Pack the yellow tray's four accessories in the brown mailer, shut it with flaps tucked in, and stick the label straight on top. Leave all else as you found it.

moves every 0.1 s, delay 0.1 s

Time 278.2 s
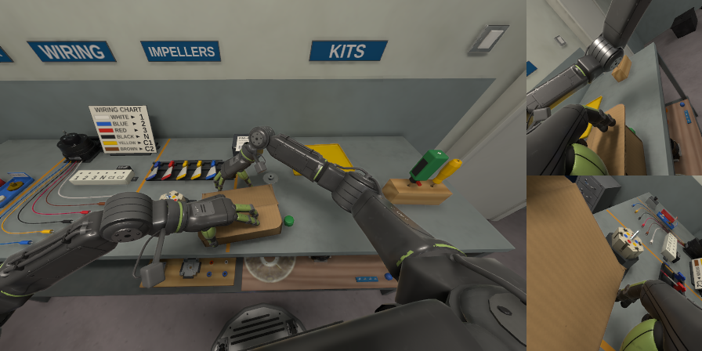C546 R472621354500600500401500487096t515489623i523604625m506604625r490541566l479539560e556584317 L481600300528595512413531462096t517511623i524396625m507396625r490460566l479461559e381585257 E488546

L498502510502505497500t496499500
L498505509501505498500t494499500
R500499498 L499506507501504499500t493498500
Ri502500500 L500504504501503499500t492498500
Ri503500500
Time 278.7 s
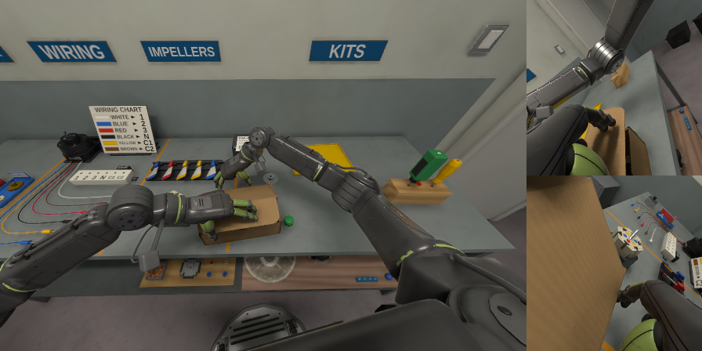C546 R472621354500600500401500487096t515489623i522604625m506604625r490541566l479539560e556584317 L480602305534594511412535469096t519511623i524396625m507396625r490460566l479461559e380586256 E488546

Lt492498500
Lt492497500
Ri504500500
Ri504499500 Lt492497499
Ri504498500
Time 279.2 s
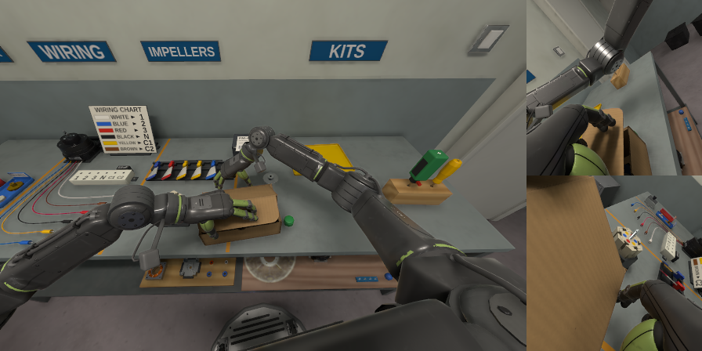C546 R472621354500600500401500487096t515489623i522603625m506604625r490541566l479539560e556584317 L480602305534593511412536470096t516510623i524396625m507396625r490460566l479461559e380586255 E488546

Ri504497500 Lt492497499
Ri503496501 Lt496495501
Ri503493502 Lt498496501
Ri503492503 Lt499495501
Ri502491502 Lt498497501
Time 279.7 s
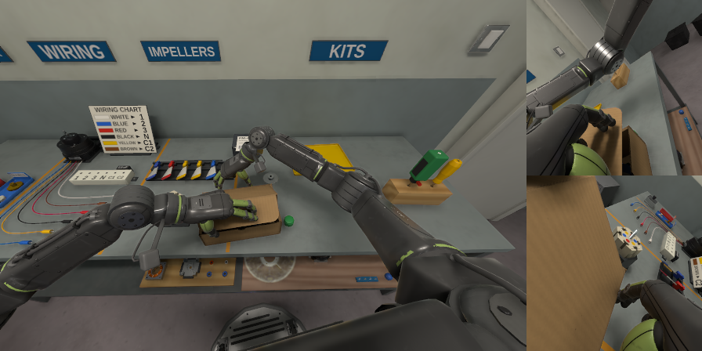C546 R472621354500600500401500487096t515489623i523600625m506604625r490541566l479539560e556584317 L480602305534593511412536470096t515507624i524396625m507396625r490460566l479461559e380586255 E488546

Ri502493501 Lt496496501
Lt492496500
Ri502495501 Lt493497500
Ri502497501
Ri502496501 Lt495499499
